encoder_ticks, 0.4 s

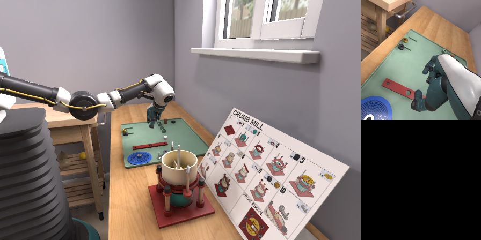R joints 60 0 50 40 -107 -63, 593 -114 118, -21 4 -98, 18 98 0, 25, tips 16 19 106, 16 75 107, 6 43 75, -10 40 66, -22 39 60. Torso joints 344. Base. Camera 304 -959 490, 45 82 -36, 88 -48 1
2732,2044,2611,2507,835,1331,25,16,19,106,16,75,107,6,43,75,-10,40,66,-22,39,60,344,0,0,2048

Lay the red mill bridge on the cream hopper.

2729,2045,2680,2517,800,1363,25,16,19,106,16,75,108,7,43,74,-10,40,66,-21,39,60,306,0,0,2048
